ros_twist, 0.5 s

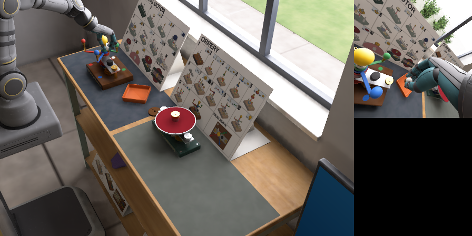R 468 127 197, 0 0 -100, 92 -38 0, 8, tips 13 27 105, 20 47 105, 6 48 105. Base. Camera 2 -1208 1043, 38 64 -66, 86 -51 0

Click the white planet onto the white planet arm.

twist: {linear: {x: 0.075, y: 0.195, z: 0.006}, angular: {x: 0.00, y: 0.01, z: -0.64}}
gripper: {position: 0.000}
thumb: {thumb_x: 0.000, thumb_y: 0.000, thumb_z: 0.000}
index: {index_x: 0.000, index_y: 0.000, index_z: 0.000}
middle: {middle_x: 0.000, middle_y: 0.000, middle_z: 0.000}
cmd_vel: {linear: {x: 0.000, y: 0.000}, angular: {z: 0.000}}
